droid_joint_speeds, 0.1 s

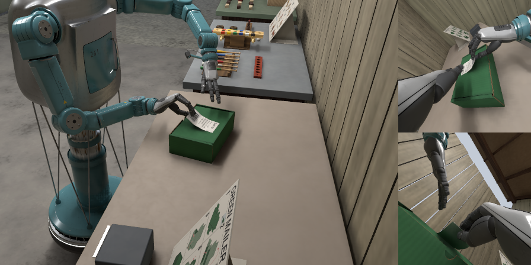R joints 23 10 -64 90 -85 -68 97, 517 -28 115, 90 -7 -43, 42 -4 91, 0, tips 16 43 123, 22 52 125, 5 53 125. L joints 90 44 -102 93 91 -34 -14, 538 136 120, 4 -4 -100, -51 86 -5, 30, tips 56 -103 75, 27 -143 97, 4 -153 102. Torso joints 308. Base. Camera 907 -1149 777, -26 81 -53, 95 32 3

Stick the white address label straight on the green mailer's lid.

[0.00, -0.01, -0.01, 0.00, -0.01, -0.01, -0.01, 1.00, 0.000, 0.000, 0.000, 0.000, 0.000, 0.000, 0.000, 0.000, 0.000, -0.21, -0.54, -0.02, -0.36, -0.39, 0.21, -0.03, 0.69, 0.000, 0.000, 0.000, 0.000, 0.000, 0.000, 0.000, 0.000, 0.000, 0.000, 0.000, 0.000, 0.00]
